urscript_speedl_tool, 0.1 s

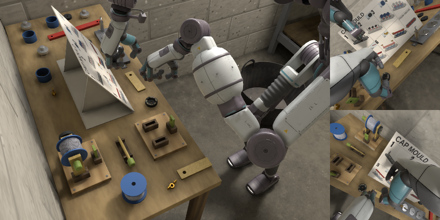R -106 736 843, 38 90 21, -80 43 -42, 15, tips 24 33 134, 26 83 135, 9 54 93. L 7 844 860, 1 100 -3, 98 0 19, 28, tips 24 -25 133, 25 -92 135, 9 -55 93. Base. Camera 933, 3 76 64, 100 -3 0

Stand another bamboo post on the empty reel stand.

speedl(in_tool([0.000, 0.000, 0.000, 0.00, 0.00, 0.00]), a=5) # right
rq_move(223) # right
set_thumb([0.000, 0.000, 0.000]) # right
set_index([0.000, 0.000, 0.000]) # right
set_middle([0.000, 0.000, 0.000]) # right
speedl(in_tool([0.191, -0.147, 0.037, -0.03, 0.05, -0.78]), a=5) # left
rq_move(194) # left
set_thumb([0.000, 0.000, 0.000]) # left
set_index([0.000, 0.000, 0.000]) # left
set_middle([0.000, 0.000, 0.000]) # left
set_base([0.000, 0.000, 0.00])
